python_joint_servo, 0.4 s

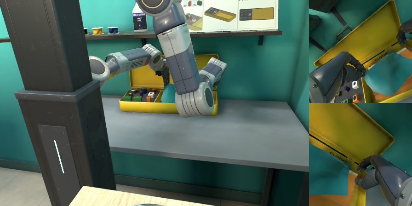R joints -84 -20 95 88 43 -38 -23, 519 -321 87, 31 9 -94, 95 3 32, 23, tips 15 28 124, 24 66 125, 7 66 125, -10 41 66, -21 39 59. L joints 81 -47 -99 79 -74 -41 39, 475 -127 141, 28 -4 -96, -96 -3 -28, 0, tips 14 -38 126, 23 -50 126, 8 -51 127, -10 -43 56, -22 -42 51. Torso joints 610. Base. Camera -551 -370 480, 88 27 -39, 26 -96 -6
right.servo_j([-1.472, -0.343, 1.658, 1.540, 0.754, -0.660, -0.409])
right.gripper.move(0.023)
right.move_thumb(0.015, 0.028, 0.124)
right.move_index(0.024, 0.066, 0.125)
right.move_middle(0.007, 0.066, 0.125)
right.move_ring(-0.010, 0.041, 0.066)
right.move_little(-0.021, 0.039, 0.059)
left.servo_j([1.407, -0.812, -1.721, 1.375, -1.289, -0.710, 0.689])
left.gripper.move(0.000)
left.move_thumb(0.014, -0.038, 0.126)
left.move_index(0.023, -0.050, 0.126)
left.move_middle(0.008, -0.051, 0.127)
left.move_ring(-0.010, -0.043, 0.056)
left.move_little(-0.022, -0.042, 0.051)
torso.move(0.610)
base.move(0.000, 0.000, 0.000)

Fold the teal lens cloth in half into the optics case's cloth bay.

right.servo_j([-1.482, -0.343, 1.662, 1.539, 0.738, -0.660, -0.400])
right.move_index(0.024, 0.065, 0.125)
right.move_little(-0.022, 0.039, 0.060)
left.servo_j([1.400, -0.814, -1.720, 1.382, -1.290, -0.716, 0.688])
left.move_thumb(0.017, -0.060, 0.118)
left.move_index(0.021, -0.040, 0.122)
left.move_middle(0.006, -0.041, 0.121)
